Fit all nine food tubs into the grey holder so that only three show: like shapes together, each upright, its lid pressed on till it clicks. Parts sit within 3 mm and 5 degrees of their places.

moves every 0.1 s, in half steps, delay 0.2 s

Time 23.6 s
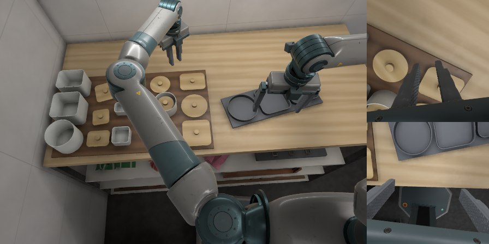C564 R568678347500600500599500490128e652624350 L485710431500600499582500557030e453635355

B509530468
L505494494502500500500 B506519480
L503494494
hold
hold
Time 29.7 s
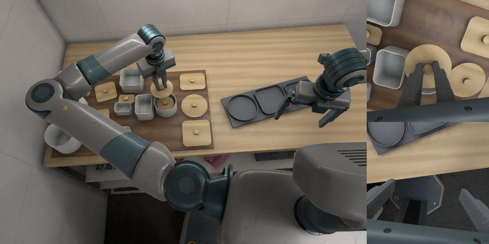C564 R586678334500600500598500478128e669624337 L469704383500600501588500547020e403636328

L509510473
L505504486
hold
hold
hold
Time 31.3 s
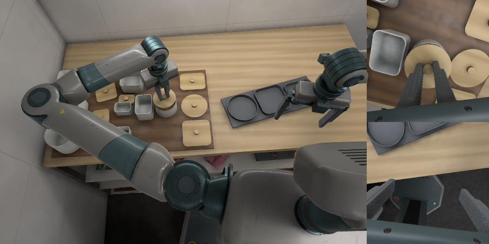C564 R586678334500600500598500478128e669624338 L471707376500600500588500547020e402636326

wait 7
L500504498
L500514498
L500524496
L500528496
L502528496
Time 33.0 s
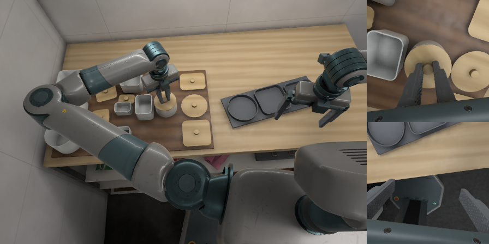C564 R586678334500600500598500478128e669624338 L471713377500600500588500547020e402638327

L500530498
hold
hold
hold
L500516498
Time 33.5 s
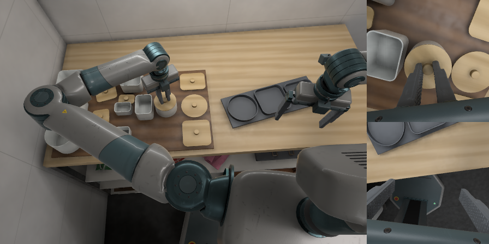C564 R586678333500600500598500478128e669624338 L471713377500600500588500547020e403638327

L500504498
L500494498
L500480498
L502454498
L502426496
L503404494
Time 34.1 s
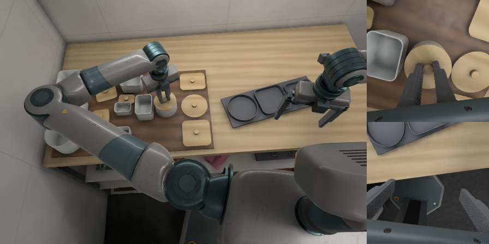C564 R586678334500600500597500478128e669624338 L471712377500600500588500547020e402638327

L501392492
L492402483
L477418471500496500500
L451438447500492500500
L427448428500488500500
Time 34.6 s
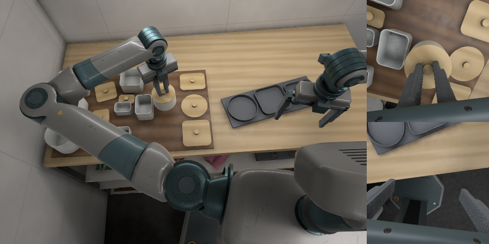C564 R586678334500600500598500478128e670624338 L470694376500600500588500547020e401634325

L404458416500486500500
L390466414500486500500
L379474421498486502500e463544372
Re500504500 L372480431498486502500e470552378
L365484442498486502500
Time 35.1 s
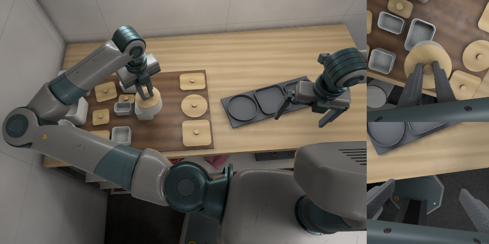C564 R586678334500600500598500478128e670624338 L453685362501600501584499554020e392639302

L362486450500486502500e483540388
L358490457500486502500e489516392
L355492461500486502500e493494397
L353494467500486502500e496472405
L352496471500486502500e499458415
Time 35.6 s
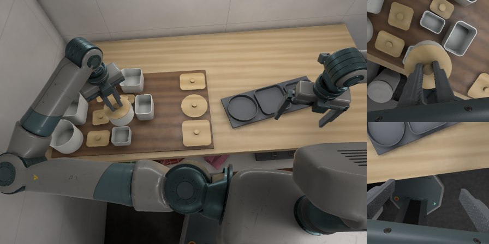C564 R586678334500600500598500478128e670624337 L426682351501600500578499562020e389646279

Re498502502 L352496473500486502500e504442424
L352498475500484502500e507428436
Re500496500 L352502473500484502500e510424445
L354504471502484504500e508442459
L365510468502486504500
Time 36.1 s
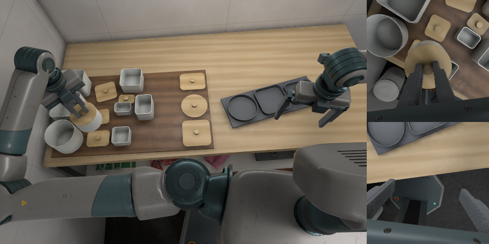C564 R586678334500600500598500478128e670625337 L396682345502600500571499570020e389635263

L381514468502486504500
L412518475
L442518482500492502500
L471514489
hold
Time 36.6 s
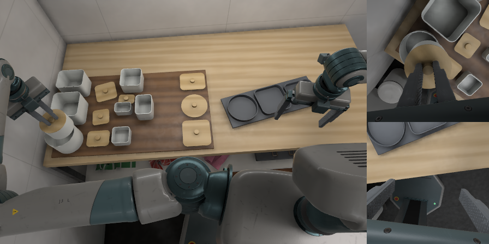C564 R586678334500600500598500478128e670624337 L372685340501600500565499576020e390631258

hold
hold
hold
L500506498500500500504
L502520498
L502544498
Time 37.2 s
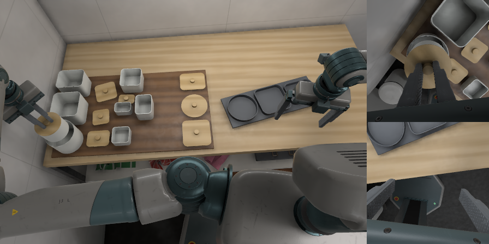C564 R586678334500600500598500478128e670624337 L370687339500600500563500577020e391631257

L502568498
L500588498e498520500
L500598496
L502588498
L502572496
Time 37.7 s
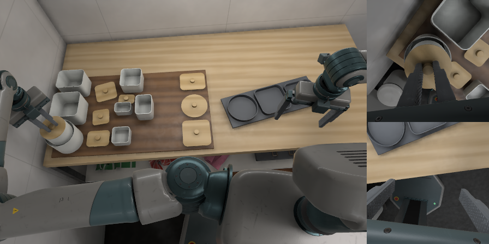C564 R586678334500600500598500478128e670624337 L369699339500600500563500577020e390633257

L502546498
L502526496
L502510498
hold
hold
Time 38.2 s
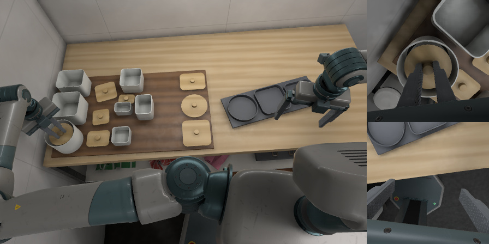C564 R586678334500600500598500478128e670624337 L370712339500600500564500577020e390634257

hold
L500498498500500500510
hold
hold
hold
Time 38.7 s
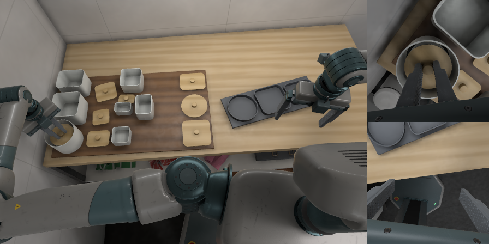C564 R586678334500600500598500478128e670624337 L369712339500600500564500577030e390634257

L502496496
L502488496
L502474496
L502452498
L504434500
L513428507
L526434519e499496514
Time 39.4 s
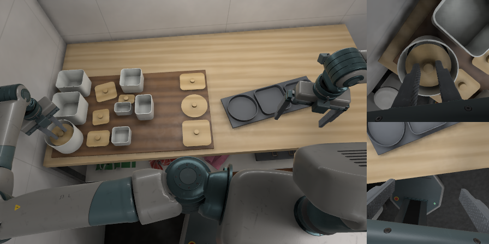C564 R586678334500600500598500478128e670624337 L370708339500600500563500577030e390633257

L548450539e494506536
L570466558500500500508
L587488573
L596508580
L598530581
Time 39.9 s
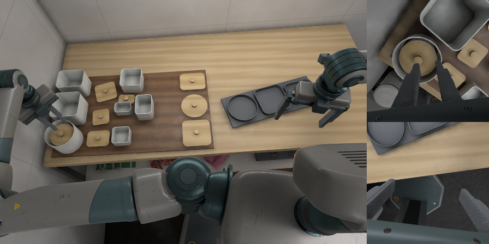C564 R586678334500600500598500478128e670624337 L377697346500600500563500577038e390633263

L593550576
L580572565
L565588553
L545594535
L526592519
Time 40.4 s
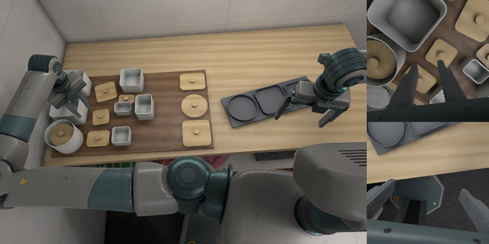C564 R586678334500600500598500478128e670623337 L395706362500600500563500577038e389635278

L514572505e500512518
L504550498
L502526498
hold
hold
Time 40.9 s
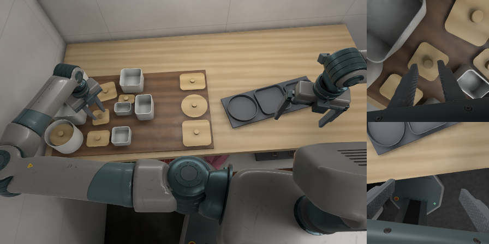C564 R586678334500600500598500478128e670623337 L400722365500600500563500577038e389637283

hold
hold
L500504498
L500512498
L500516498
L502516498
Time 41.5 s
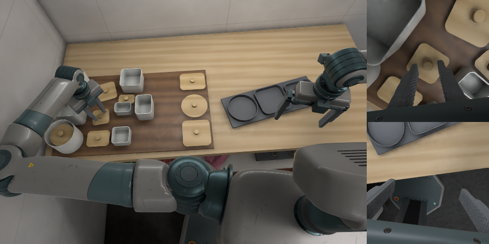C564 R586678334500600500598500478128e670624337 L400724366500600500563500577038e389637283

L502510498
hold
hold
L502498498500500500462
hold
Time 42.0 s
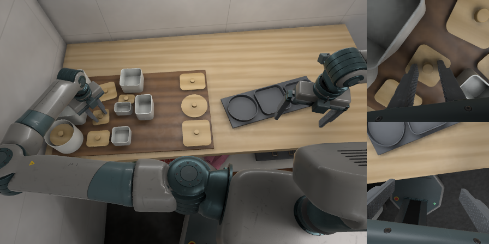C564 R586678334500600500598500478128e670624337 L400726366500600500563500577038e389637284

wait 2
L500496498
L500486498
L502472496
L509450491502502500500
L520434482502504500500
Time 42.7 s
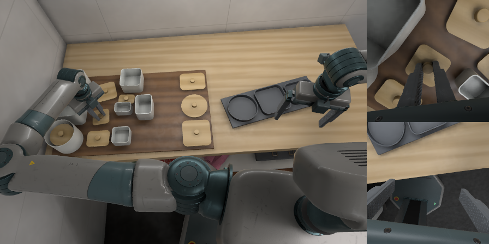C564 R586678334500600500598500478128e670624337 L400726366501600500564500577020e389637284

L540428462500506500500
L560430442500508500500
L580446424498510500500e499492448
L591462413498512500500e500492442
L591484415498512500500e501498452
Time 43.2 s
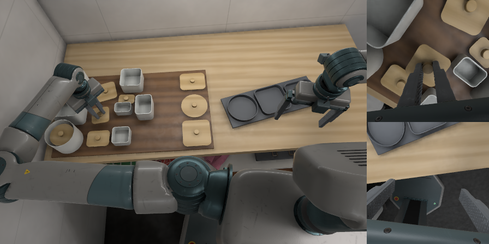C564 R586678334500600500598500478128e670624337 L406713360500600501566499575020e389634275

L582500424498512500500
L562512442
L542516462498506498500
L522512478
hold
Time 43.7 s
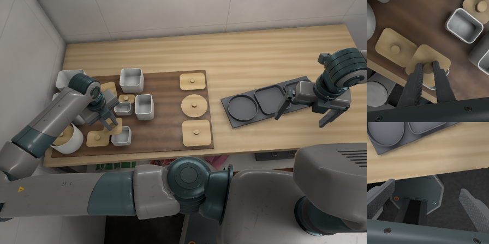C564 R586678334500600500598500478128e670624337 L422712345499600500572500570020e389633267

hold
hold
hold
L509500493
L514502485
L516506486
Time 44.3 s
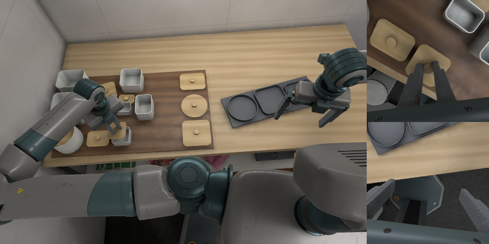C564 R586678334500600500598500478128e670624337 L424713343500600500572500569020e389633267

L511510487502498500500
L507514493
L504514496
L502514498500500500500
L502512498
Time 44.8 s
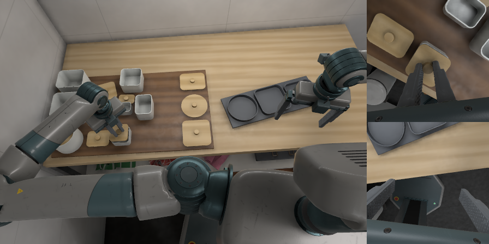C564 R586678334500600500598500478128e670624337 L426715341500600500572500570020e389633266

L500514498
L500518498
L500522498
L502524498
L502526498
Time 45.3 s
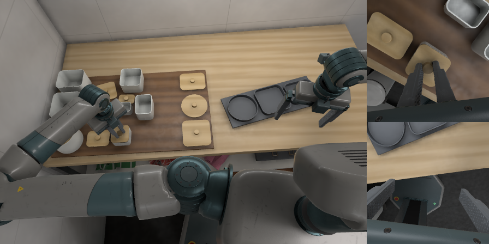C564 R586678334500600500598500478128e670623337 L426719342500600500572500570020e389633267

L500530496
L500530496
hold
hold
hold
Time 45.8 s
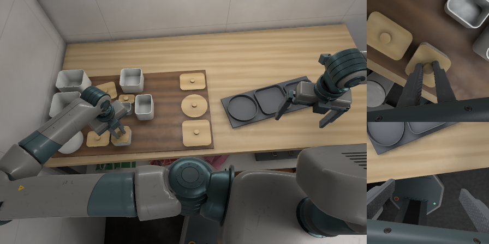C564 R587678333500600500598500478128e670624337 L426720341500600500572500570021e389632268

L500516498
L500506496
L500496496
L500482498e500506496
L502460504
L505436515
L508420541
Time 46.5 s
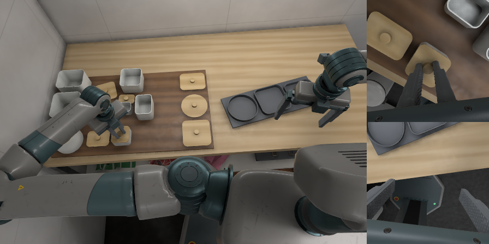C564 R586678334500600500598500478128e670624337 L426719342500600500572500570020e389633267

L509414571500502500500
L510422602
L512434622
L513448632
L514458636502502502500
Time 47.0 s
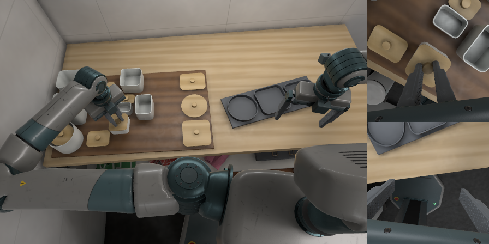C564 R586678334500600500598500478128e670624337 L427704354501600500572500569020e389635281

L516466640
L515476642502502502500
L515484644502502500500
L513494642
L513502632e550518620
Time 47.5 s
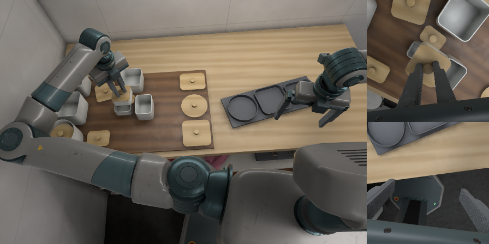C564 R586678334500600500598500478128e670623337 L430697382500600499573500568020e394640309

L510510614502502502500e549512606
L507516583
L503518553
L502512524
L501506508
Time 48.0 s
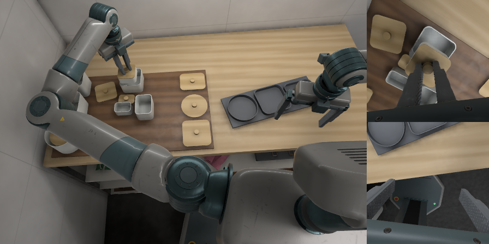C564 R586678334500600500598500478128e670623337 L432698407501600499574500567020e403643328

hold
hold
hold
L500508498500500500504
L498524498
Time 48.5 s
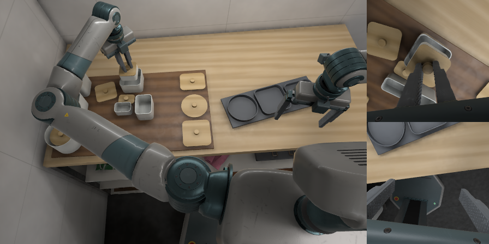C564 R586678334500600500598500478128e670623337 L432700409500600500574500567020e404644329

L498552498
L500574498
L500582498
L502576498
L502554496
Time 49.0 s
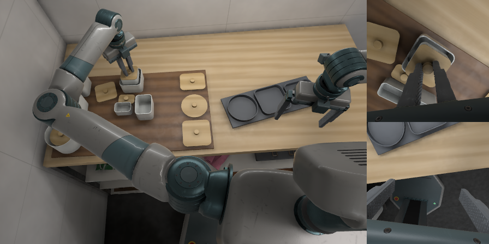C564 R586678334500600500598500478128e670623337 L431711409500600500574500567021e404646329

L502534496
hold
hold
hold
L502498498
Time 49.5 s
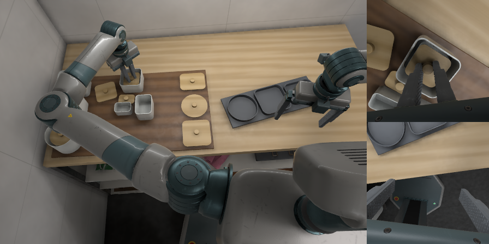C564 R586678334500600500598500478128e670623337 L432719409500600500574500567021e403648328

hold
hold
L502498498500500500510
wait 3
L500492498
L500484498
L500466498
